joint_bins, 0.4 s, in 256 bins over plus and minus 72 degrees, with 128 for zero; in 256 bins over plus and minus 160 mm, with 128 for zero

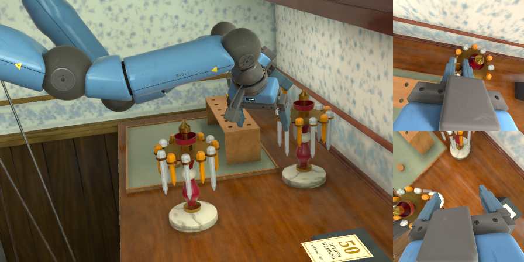R joints -30 56 42 28 -80 -58, 641 227 276, 2 54 -84, 100 -4 0, 94. L joints 30 22 97 -1 -71 2, 623 538 274, 63 39 -67, 53 -85 0, 20. Torso joints 781. Base. Camera 897 -709 637, -38 85 -36, 92 38 -8

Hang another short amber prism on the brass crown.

128 128 128 128 128 128 255 128 124 120 128 140 128 20 128 128 128 128
